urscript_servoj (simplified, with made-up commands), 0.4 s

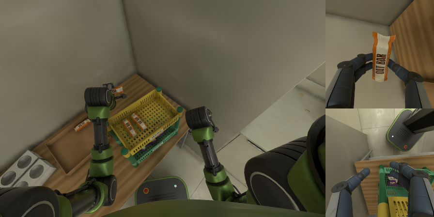R joints -12 -17 137 -35 -97 -130, 365 -226 268, -1 0 -100, -64 77 0, 44, tips 0 -31 146, 12 30 146, -12 30 147. L joints -6 4 121 -2 -105 9, 606 191 349, 87 5 -49, -48 -6 -87, 25, tips 0 22 145, 12 -20 146, -12 -20 147. Torso joints 781. Base. Camera 99 -10 971, 50 -7 -86, -14 -99 0
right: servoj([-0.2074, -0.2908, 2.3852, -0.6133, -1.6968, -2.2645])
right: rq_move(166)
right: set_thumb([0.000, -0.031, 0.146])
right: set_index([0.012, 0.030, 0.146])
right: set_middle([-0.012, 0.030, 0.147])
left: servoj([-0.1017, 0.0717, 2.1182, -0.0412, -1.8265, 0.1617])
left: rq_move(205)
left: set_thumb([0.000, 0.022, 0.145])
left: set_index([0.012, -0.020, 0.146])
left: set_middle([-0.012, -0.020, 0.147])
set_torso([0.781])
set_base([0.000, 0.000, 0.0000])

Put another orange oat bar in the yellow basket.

right: set_thumb([0.000, -0.032, 0.146])
right: set_index([0.012, 0.031, 0.147])
left: servoj([-0.3156, 0.1237, 2.1966, 0.0613, -1.8940, 1.1474])
left: rq_move(235)
left: set_thumb([0.000, 0.018, 0.145])
left: set_index([0.012, -0.017, 0.145])
left: set_middle([-0.012, -0.016, 0.146])
set_base([0.000, 0.000, -0.0001])
